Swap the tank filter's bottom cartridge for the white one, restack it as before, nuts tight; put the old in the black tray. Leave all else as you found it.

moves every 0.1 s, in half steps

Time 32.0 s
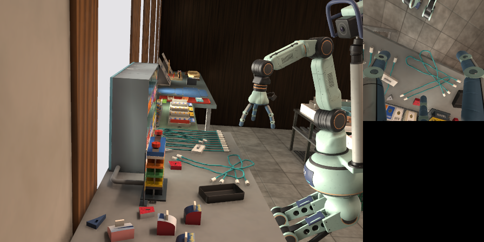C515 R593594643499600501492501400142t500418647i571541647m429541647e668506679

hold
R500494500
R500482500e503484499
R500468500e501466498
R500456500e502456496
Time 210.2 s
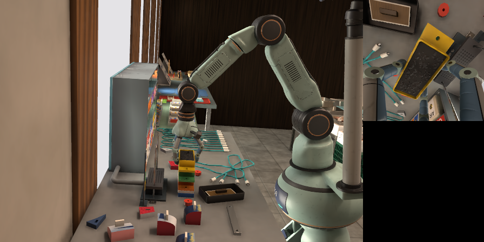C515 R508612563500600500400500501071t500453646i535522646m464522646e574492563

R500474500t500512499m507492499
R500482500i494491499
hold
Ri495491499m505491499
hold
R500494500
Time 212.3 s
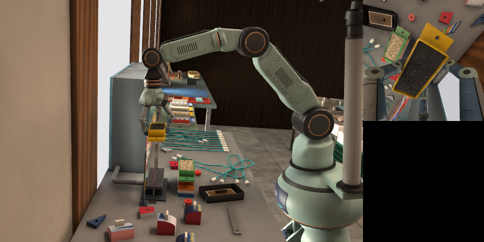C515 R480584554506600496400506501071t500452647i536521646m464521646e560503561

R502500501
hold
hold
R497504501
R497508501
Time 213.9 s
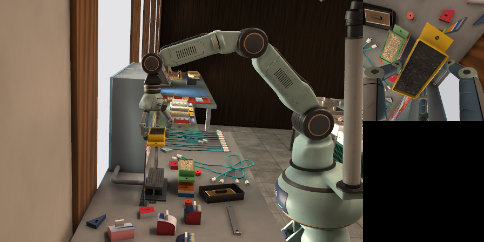C515 R480588554506600496400506501071t500451647i536520646m464520646e559504561

R503536499503500504500
R504550497507500508500
R504564497507500508500
R503578499
R501582498501500503500
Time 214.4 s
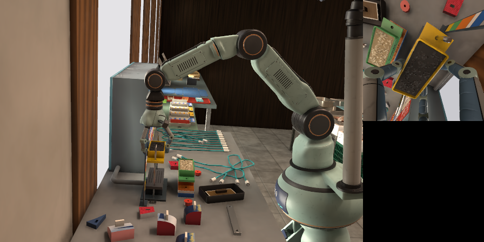C515 R480604554501600500400501501071t500451647i536520646m464520646e558506560

R500580500
R502572501
R502564501
R501544498
R500524500
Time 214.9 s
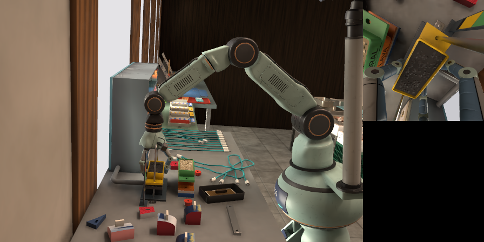C515 R480623554501600500400501501071t500451647i536520646m464520646e552512559

R500508500
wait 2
R500502500t500510499i497495499m503495499
Rt500503500i499498500m501498500
Rt500499500i501500500m499500500
Rt500497500i503501500m497501500
Rt500495500i505502500m495502500
Rt500492500i512506500m488507500
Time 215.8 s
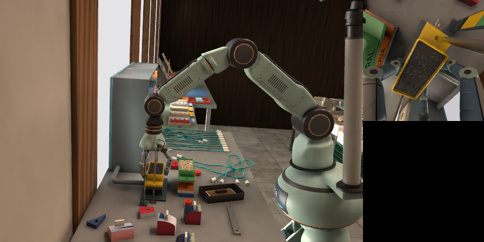C515 R480624554501600500400501501077t500448647i538522646m462522646e551513559

Rt500495500i511506500
Rt500501500i507504500m494504500
R500496500t500499500i505503500m495503500
R502476501
R503450499
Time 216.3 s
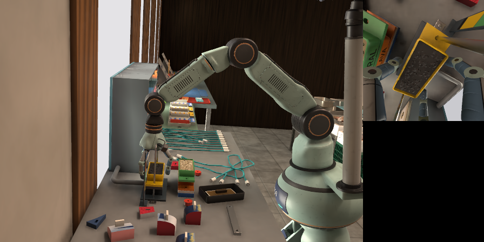C515 R480622554501600500400501501097t500443647i549528647m451528647e552512559

R501424498
R500406500
R500400500
R503400499
R516402500500500500500
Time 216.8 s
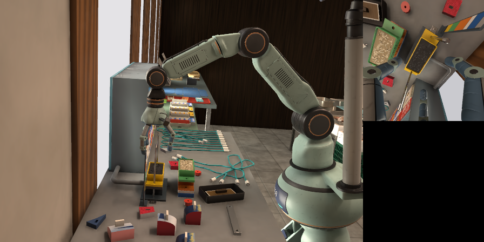C515 R481597554500600500400500501099t500442647i550528647m450529647e561503560

R534414500
R561454501
R585498503
R592524516
R584538530
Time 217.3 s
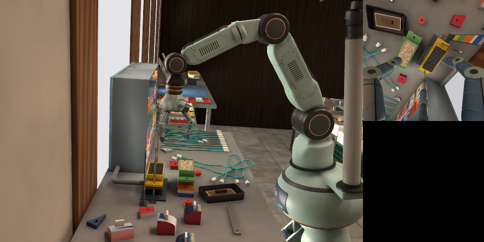C515 R498588555500600500400500501099t500442647i550529647m450529647e577490561

R561556538
R539572537
R521576525
R509566509
R504544502
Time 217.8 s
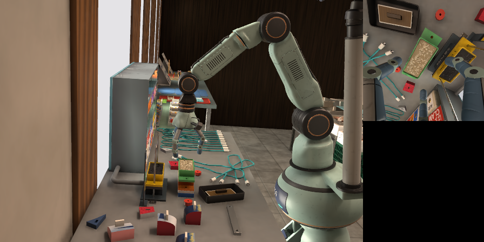C515 R508606562500600500400500501099t500442647i550529647m450529647e577490563

R500524500
R500512500
R500506500
hold
hold
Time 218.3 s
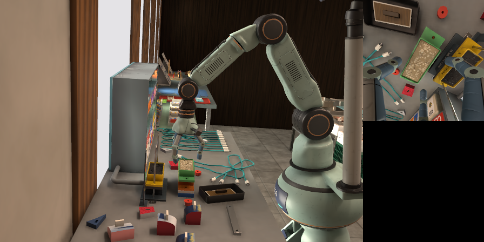C515 R509610562500600500400500501099t500442647i550529647m450529647e575491563

R500514500
R500532500t500502500i499500500m501500500
R500544500t500506499i495497500m505497500
R502546501t500504500i497499500m503498500
R502536501t500503500i496498500m504497500
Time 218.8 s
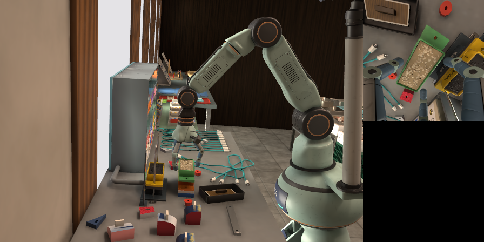C515 R509618562500600500400500501092t500446646i547527647m453527647e570495563

R500526500t500499500i500501500m501500500
R500512500t500501500i496497500m505497500
R500504500t500499500i501500500m499501500
hold
Rt500505500i495497500m505497500
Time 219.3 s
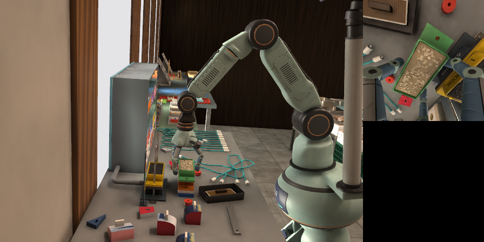C515 R509621562500600500400500501091t500446647i546526647m454527647e568496563

Rt500511500i490494500m510494500
Rt500512500i490494500m510494500
Rt500504500i494497500m505497500
Rt500502499i498498499
Rt500506499i494495499m507495499
Rt500509498i491493498m509493498
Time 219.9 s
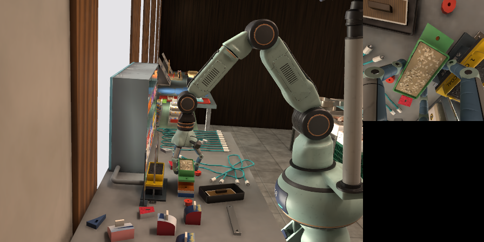C515 R509621562500600500400500501073t500452647i537523646m463523647e568496563

R500496500
R500490500t500513498i491492498m509493498
R500480500m507492498
R500476500i494492498
R500482500t500512499
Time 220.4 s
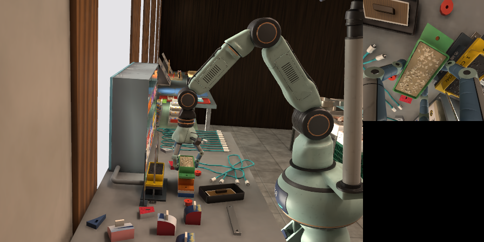C515 R509618562500600500400500501069t500453646i534522646m466522646e570495563

R500492500
Rm505491499
Ri495491498
R500496500
R498480499
R495460497i496491499m504491498
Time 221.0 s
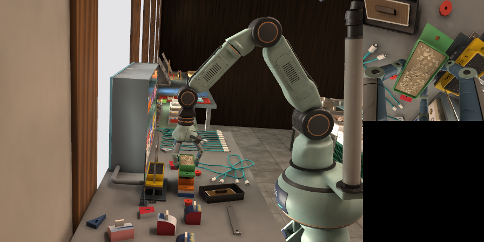C515 R508616562500600500400500501069t500452647i534521646m466521646e572494563

R485436494i492494498m508494497
R473418492499500497500
R458412489497500496500
R449414486496500495500m506492498
R441418484497500494500
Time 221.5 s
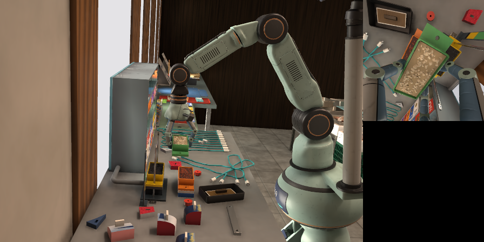C515 R500594560502600498400502501067t500453647i532522646m468522645e575491563

R437420482498500495500i495492499
R434426480497500496500
R432438479496500498500
R443480483t500512498m504491499
R459520487498500499500
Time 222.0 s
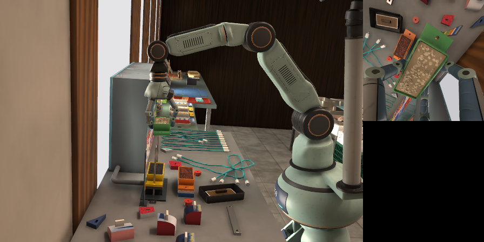C515 R483578555506600496400506501067t500453647i532522646m468522645e564500561

R476530494
R492520498
R500510500
R502504501
Ri497492498
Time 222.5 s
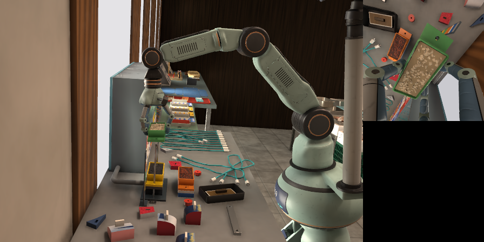C515 R480584554506600496400506501067t500452647i532521646m468521646e561503561

hold
hold
R502504501
R502508501498502499500
R499510502
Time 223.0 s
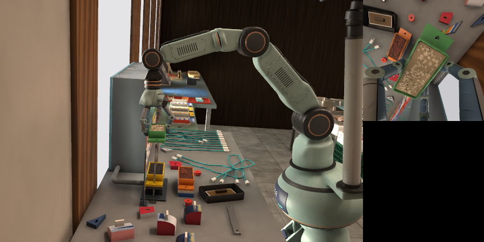C515 R480585554506600495400506501067t500452647i532521646m468521646e560503561

R499510502
R500512500
R500510500i497492499m504491499
R500506500
R499504502
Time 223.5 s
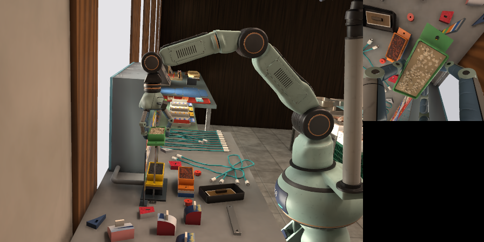C515 R480587554506600495400507502067t500452647i532521646m468521646e560504561

hold
hold
hold
R500508500i498492499m503490498
R500520500
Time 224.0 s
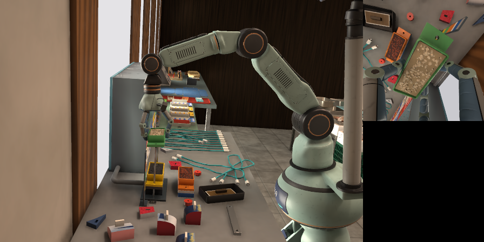C515 R480589554506600495400507502067t500452647i532521646m468521646e559504561

R503536499504498505500
R506550497506500510500
R506566497506500510500
R503576499
R500576500
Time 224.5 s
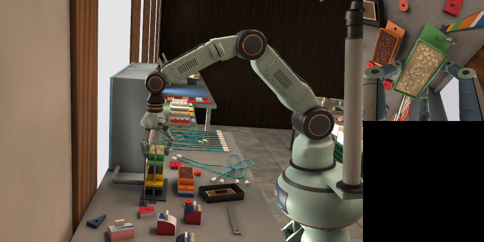C515 R480606554501600498400501501067t500452647i532521646m468521646e558505560

R500566500
R503544499
R503524499
R502510501
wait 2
R500502500t500510498i498495499m502495499
Rt500503500i500498500m501498500
